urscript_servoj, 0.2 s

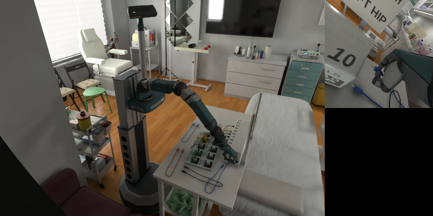R joints 10 73 61 9 0, 784 -112 921, 0 0 -100, 99 -17 0, 0, tips 18 35 105, 18 57 108, 6 43 67. Torso joints 798. Base. Camera 936 -1193 1915, -45 74 -49, 86 50 -3
servoj([0.1740, 1.2718, 1.0577, 0.1639, -0.0027])
rq_move(254)
set_thumb([0.018, 0.035, 0.105])
set_index([0.018, 0.057, 0.108])
set_middle([0.006, 0.043, 0.067])
set_torso([0.798])
set_base([0.000, 0.000, 0.0000])

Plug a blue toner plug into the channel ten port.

servoj([0.1992, 1.1747, 1.0813, 0.2456, -0.0001])
rq_move(255)
set_thumb([0.019, 0.040, 0.103])
set_index([0.019, 0.052, 0.106])
set_middle([0.006, 0.043, 0.064])
set_base([0.000, 0.000, 0.0001])
